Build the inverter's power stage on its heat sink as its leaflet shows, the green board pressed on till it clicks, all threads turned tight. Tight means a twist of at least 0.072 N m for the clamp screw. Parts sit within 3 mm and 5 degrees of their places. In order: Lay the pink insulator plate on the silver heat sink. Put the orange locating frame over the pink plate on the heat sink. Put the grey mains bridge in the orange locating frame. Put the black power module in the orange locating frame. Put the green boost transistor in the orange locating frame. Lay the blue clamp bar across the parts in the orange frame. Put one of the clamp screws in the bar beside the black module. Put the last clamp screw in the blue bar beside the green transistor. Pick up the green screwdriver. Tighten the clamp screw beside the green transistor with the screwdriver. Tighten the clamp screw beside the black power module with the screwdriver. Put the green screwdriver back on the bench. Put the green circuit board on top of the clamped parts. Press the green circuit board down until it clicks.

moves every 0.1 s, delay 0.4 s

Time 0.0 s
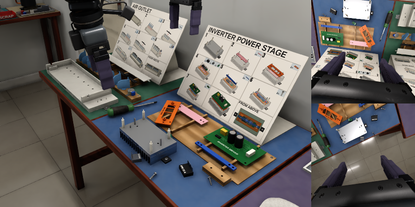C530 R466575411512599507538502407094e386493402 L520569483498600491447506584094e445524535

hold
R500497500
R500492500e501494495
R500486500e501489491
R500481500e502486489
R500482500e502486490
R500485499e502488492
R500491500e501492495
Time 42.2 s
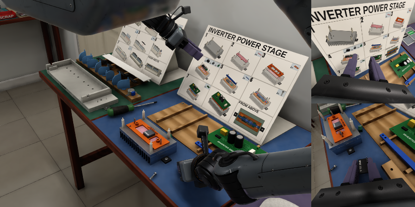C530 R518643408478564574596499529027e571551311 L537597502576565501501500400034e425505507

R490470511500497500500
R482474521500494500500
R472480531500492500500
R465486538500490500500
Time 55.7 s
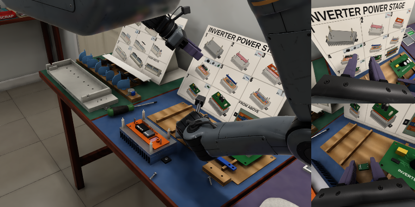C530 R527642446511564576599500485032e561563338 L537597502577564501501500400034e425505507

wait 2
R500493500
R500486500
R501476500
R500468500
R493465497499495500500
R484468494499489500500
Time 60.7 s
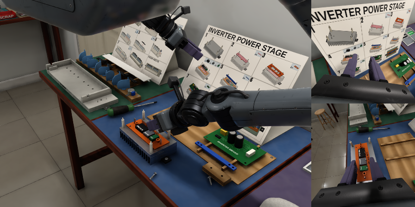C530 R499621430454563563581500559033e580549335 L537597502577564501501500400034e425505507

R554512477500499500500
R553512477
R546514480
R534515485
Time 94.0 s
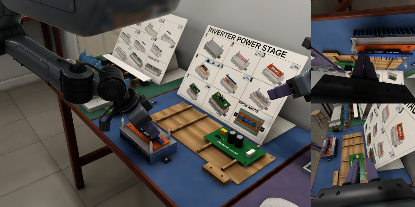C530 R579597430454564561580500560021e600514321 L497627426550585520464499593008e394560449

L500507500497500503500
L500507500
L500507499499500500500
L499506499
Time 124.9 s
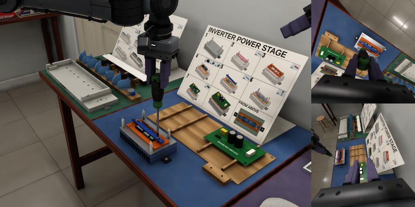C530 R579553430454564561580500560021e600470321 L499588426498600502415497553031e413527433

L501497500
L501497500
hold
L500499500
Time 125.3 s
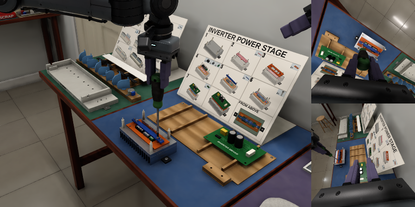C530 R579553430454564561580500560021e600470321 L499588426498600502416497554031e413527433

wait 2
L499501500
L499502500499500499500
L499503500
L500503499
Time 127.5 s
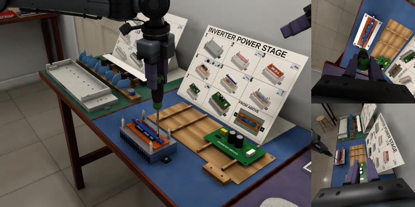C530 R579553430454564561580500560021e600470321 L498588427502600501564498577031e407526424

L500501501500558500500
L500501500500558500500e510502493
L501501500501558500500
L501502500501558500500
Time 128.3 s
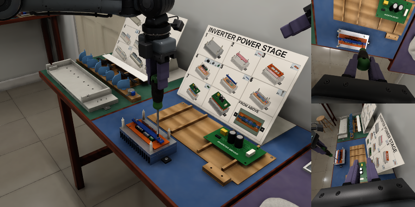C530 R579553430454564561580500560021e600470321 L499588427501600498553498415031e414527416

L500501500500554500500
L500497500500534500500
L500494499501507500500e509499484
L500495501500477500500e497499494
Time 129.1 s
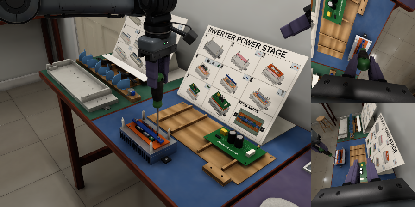C530 R578554429454564561580500560021e600470321 L499587426499600499438498421031e425528407

L500500501500442500500
L500500501500442499500
L499500501500442499500
L499500500500442500500
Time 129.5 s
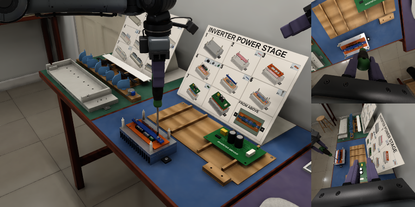C530 R579553430454564561580500560021e600470321 L499587427500600498519498402031e419527410

L499500500500442500500
L500500500500443500500
L499500500500442500500
L500500499500442500500
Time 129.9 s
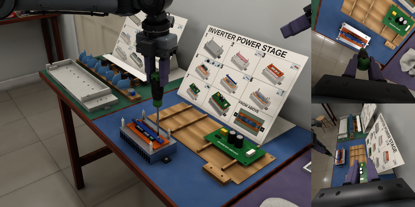C530 R579553430454564561580500560021e600470321 L499587427502600499588498453031e412527416

L500500500500442500500
L500500500500442500500
L500499499500443500500
L500499499499443500500
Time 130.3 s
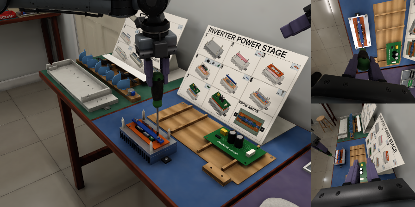C530 R579553430454564561580500560021e600470321 L498587427502600501592498538031e408526421

L500500499499442500500
L500500499500442500500
L500500500500442500500e509502514
L501500500500442500500
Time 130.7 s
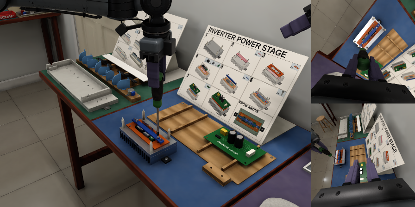C530 R579553430454564561580500560021e600470321 L498587427501600502529498596031e407526427

L501501499500446500500
L500502500500467500500
L500503500500489500500
L500502499500498500500
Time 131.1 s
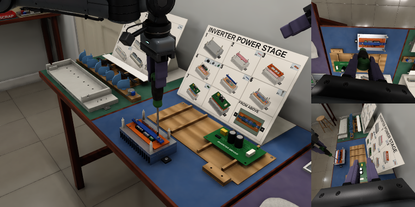C530 R578554430454564561580500560021e600470321 L498587426500600502444498583031e410526431

hold
hold
L500501501500525500500
L500503501500549500500
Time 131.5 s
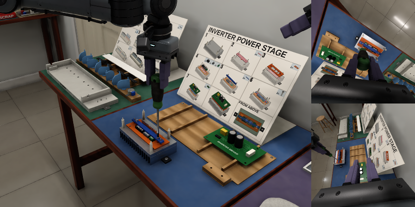C530 R579553430454564561580500560021e600470321 L498588426499600501416498554031e413527432

L499503501500557500500
L499502500500559500500
L499502500501559500500
L499502501500559500500
L500502501500558500500
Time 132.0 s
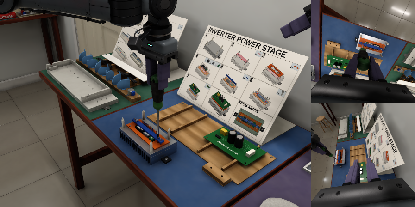C530 R579553430454564561580500560021e600470321 L499588426499600501440498580031e411527430

L500502501501558500500
L500502501501558500500
L500502501501558500500
L500502501501559500500
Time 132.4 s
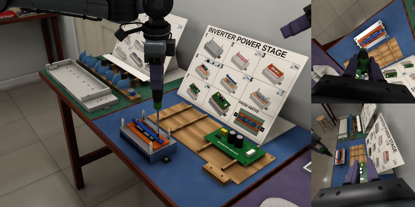C530 R579554430454564561580500560021e600470321 L498588427501600501525499597031e408526426

L500502501500559500500
L500502501500558500500
L500502500501558499500
L500503500500558500500
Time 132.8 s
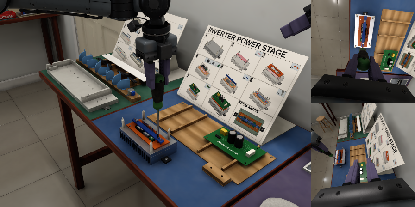C530 R579553430454564561580500560021e600470321 L499588427502600500590499543031e408526422

L501503500500558500500
L501502500500559500500
L500502500500559500500
L500502499500558500500e512501497
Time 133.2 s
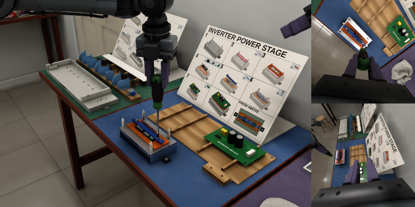C530 R579553430454564561580500560021e600470321 L499588427501600499594498467031e411527417

L500502499500558500500
L499502500500559500500e508501498
L500501499500554500500
L500497500500533500500
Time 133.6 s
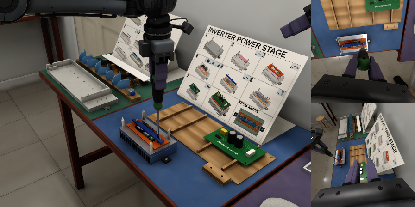C530 R579553430454564561580500560021e600470321 L499589427500600498523498403031e419528413

L500494500500508500500e510497483
L500495500500477500500e497498494
L500498501500453500500e486499507
L499499502500444500500
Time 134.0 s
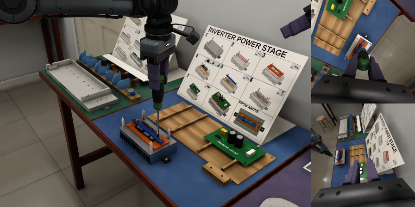C530 R579554430454564561580500560021e600470321 L499589426499600499448498414031e423528411

L500499501500442500500
L500500500500442500500
L500500501500442500500
L500500501500442500500
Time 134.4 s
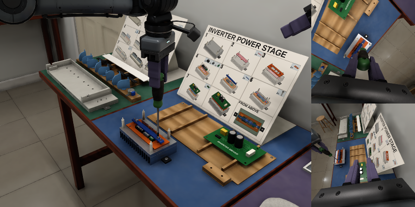C530 R579553430454564561580500560021e600470321 L499587427499600498464498407031e422528408

L499500500501442500500
L499500500501443500500
L499500501500442500500
L500500500500442499500
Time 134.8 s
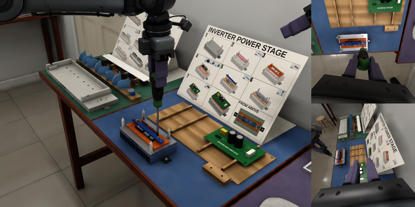C530 R579553430454564561580500560021e600470321 L499587427500600498550498413031e416527413

L499500499500442500500
L499500500500442500500
L500500499500442500500
L500500500500442500500
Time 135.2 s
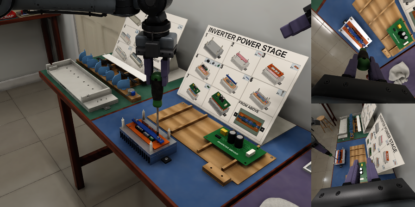C530 R579553430454564561580500560021e600470321 L499587427501600499599498484031e410526418

L500499500500442500500
L500500499500442500500
L500500499500443500500
L500500499500443500500
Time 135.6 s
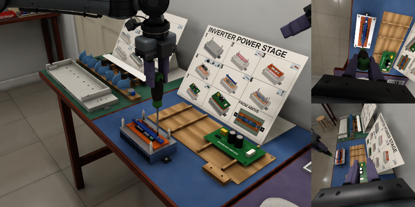C530 R579553430454564561580500560021e600470321 L498587427502600501575498566031e407526424

L500500499500442500500
L501500500500442500500
L501500500499446500500
L501501499499467500500
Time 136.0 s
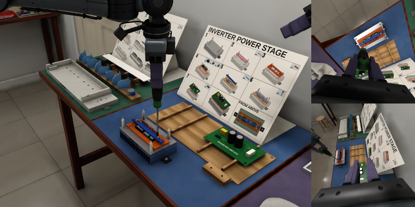C530 R579553430454564561580500560021e600470321 L498587427500600502496498600031e408526429

L500503499500489500500
hold
L500501501
hold
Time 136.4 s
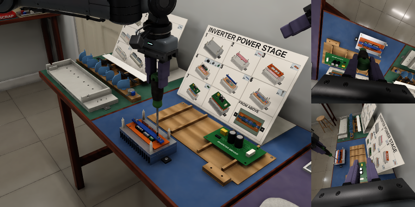C530 R579553430454564561580500560021e600470321 L498587426499600501421498562031e412527431

hold
L500501500500523501500
L499503500500546501500
L498503500500553500500
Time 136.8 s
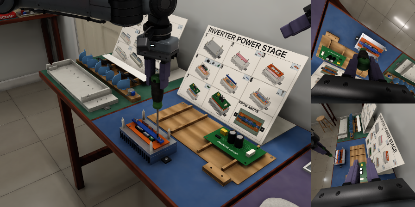C530 R579553430454564561580500560021e600470321 L499588426499600501416499554031e412527431

L498502500500554500500
L499501501500555501500
L499501501500554501500
L499501500501554500500
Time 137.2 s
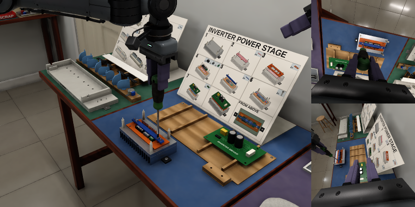C530 R579553430454564561580500560021e600470321 L499589426499600501447499585031e411527430

L499501501501554500500
L500501501500554501500
L500501501500554501500
L500501501500554500500
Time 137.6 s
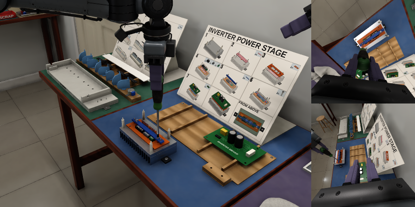C530 R579553430454564561580500560021e600470321 L498589426501600501526498596031e408526426

L500502500500554500500
L500502500501554500500
L500502500501555500500
L500502501500555500500e508502493
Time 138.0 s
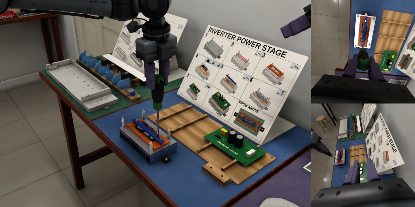C530 R579553430454564561580500560021e600470321 L499589427502600500589499546031e408526422

L500502500500554500500
L500502500500555500500
L501502500500556500500
L501502499500556500500
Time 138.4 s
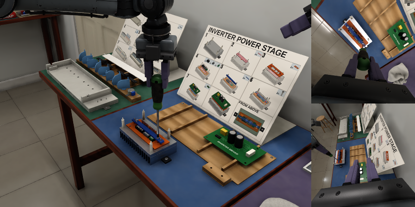C530 R579553430454564561580500560021e600470321 L499589427501600499594498466031e411527418

L500502499500556500500
L500502499500556500500e509501500
L500502499500552500500
L500502499500534500500
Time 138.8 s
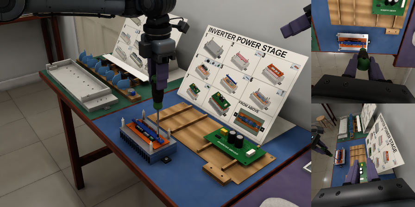C530 R579553430454564561580500560021e600470321 L499589427500600498540498408031e417528414

L501502499499514500500
hold
hold
L500501498500500500500
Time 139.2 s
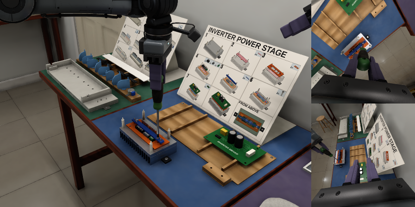C530 R579553430454564561580500560021e600470321 L499589427499600499467498406031e422528412

L500500498500497500500
L500497500499496500500
L500493500499494500500
L499493501500477500500
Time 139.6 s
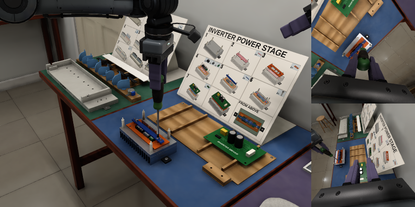C530 R579553430454564561580500560021e600470321 L499589427498600499463498407031e423528411

L498495504501458500500
L496497506501449500500
L496498507500446499500
L494499508500445499500
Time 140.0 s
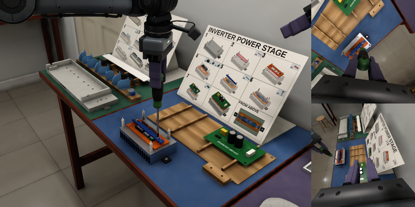C530 R579553430454564561580500560021e600470321 L499587427499600498468498405031e423528408

L492499510500444500500
L492498511501444500500
L491499512501444500500
L490499512500445500500
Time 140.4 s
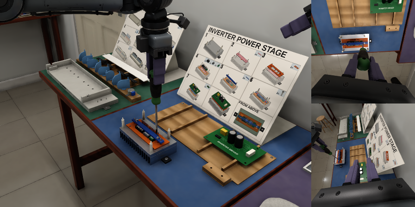C530 R579553430454564561580500560021e600470321 L497586429500600498549498413031e417527410

L490500512500445500500
L490500513500445500500
L489499514500445500500
L489500513501445500500
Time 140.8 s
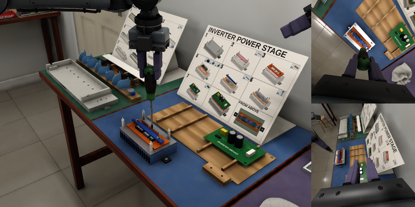C530 R579553430454564561580500560021e600470321 L493585434501600500598498480031e409525413

L490500512501445501500
L490500512500445500500
L492500510500445500500
L492501510500445500500e496500508
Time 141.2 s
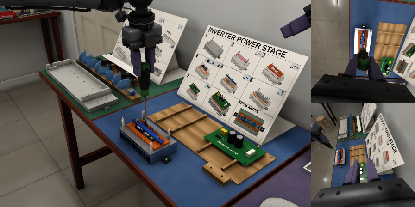C530 R579553429454564561580500560021e600470321 L489585440501600501580498561031e403523413

L493501510501444500500e498501509
L494501507501444500500e500501508
L496501506500445500500e502501508
L497501505500445500500
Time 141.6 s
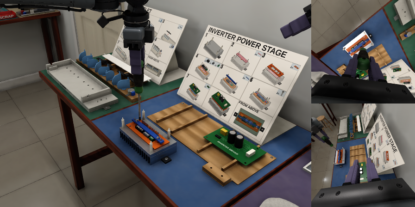C530 R579554429454564561580500560021e600470321 L485585445500600502507498600031e400522414

L498501503500448500500
L499500502500468500500
L500500500500489500500
L500500499
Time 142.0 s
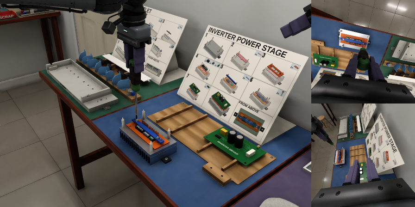C530 R579553430454564561580500560021e600470321 L482586448499600501430498571031e399523418

hold
hold
L500501500
L500502500
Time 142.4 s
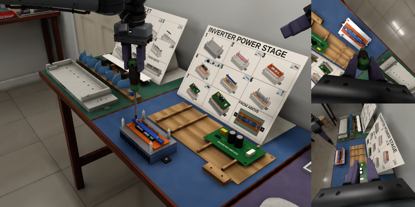C530 R579553430454564561580500560021e600470321 L482586449498600501408498538031e401523420

L500503499
L500503500
L500502500
hold
hold
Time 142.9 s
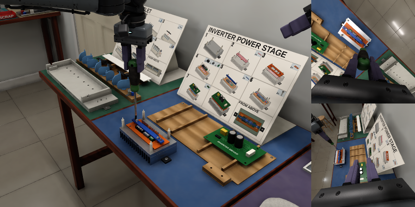C530 R579553430454564561580500560021e600470321 L482587449498600501408498538031e401523419

hold
L499499500
L499497500
L500497500
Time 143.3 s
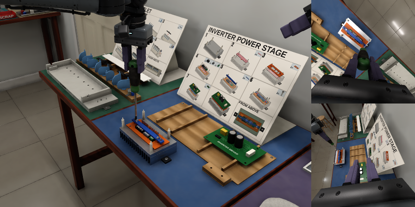C530 R579553430454564561580500560021e600470321 L482587449498600501408498538031e401523419

hold
hold
hold
L500500500500500499500
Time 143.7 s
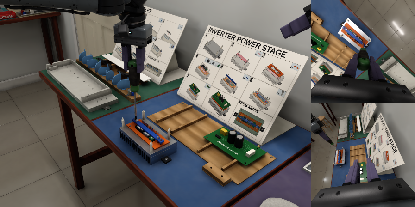C530 R579554429454564561580500560021e600470321 L482587448498600501408498538031e401523419

L501500500501500498500
hold
hold
hold
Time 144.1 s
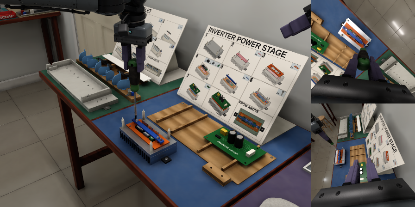C530 R579553430454564561580500560021e600470321 L482586449498600501408498538031e401523420

L500500500
hold
L500501500
L500502500
L500503500
hold
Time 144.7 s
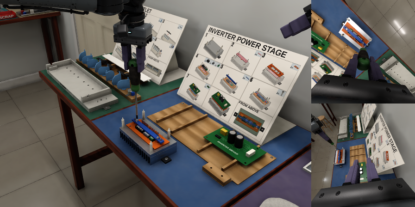C530 R579553430454564561580500560021e600470321 L482586449500600502408499538031e400523418

L500501500
hold
hold
L500501501500523500500
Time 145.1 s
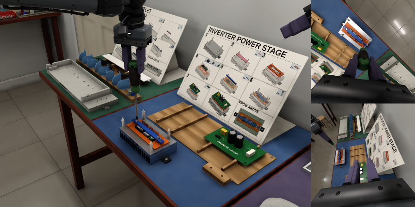C530 R579553430454564561580500560021e600470321 L482587449500600502408499539031e401523418

L499503501500547500500
L499503500500554500500
L499502500500555500500
L499502500500555500500
L498502500500555500500
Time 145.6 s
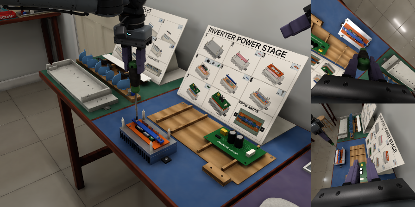C530 R579553430454564561580500560021e600470321 L482588449500600502414499551031e401523416

L499502500501555500500
L499502500500554500500
L500502500500555500500
L499502500501555500500
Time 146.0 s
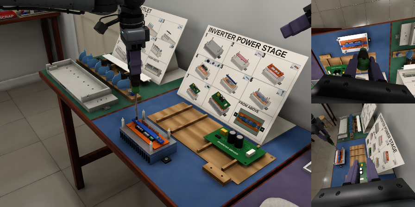C530 R579553430454564561580500560021e600470321 L482588449501600501470500595031e401522409

L499502501501555500500
L500502501500555500500
L500502501500555500500
L500502500501555500500
